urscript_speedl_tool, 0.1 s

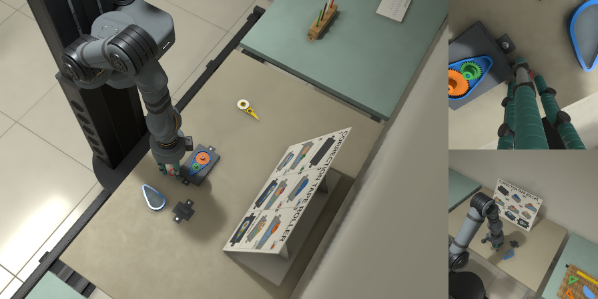R -132 1293 627, 0 100 0, -39 0 -92, 35. Camera 1308, 2 88 48, 100 -3 0

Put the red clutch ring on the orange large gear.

speedl(in_tool([0.000, 0.000, -0.007, 0.00, 0.00, 0.00]), a=5)
rq_move(213)
